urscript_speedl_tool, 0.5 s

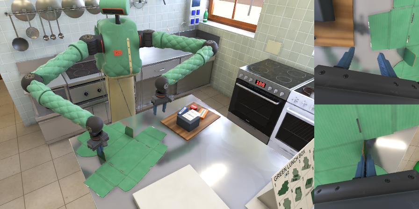R -311 883 795, 0 100 1, -58 1 -81, 2. L 23 799 1078, -5 100 -3, -84 -6 -54, 60. Base. Camera 938, 1 57 82, 100 -1 0

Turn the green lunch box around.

speedl(in_tool([0.082, -0.023, -0.001, 0.01, -0.01, -1.05]), a=5) # right
rq_move(255) # right
speedl(in_tool([0.001, -0.001, 0.001, 0.00, 0.00, 0.00]), a=5) # left
rq_move(117) # left
set_base([0.000, 0.000, 0.000])
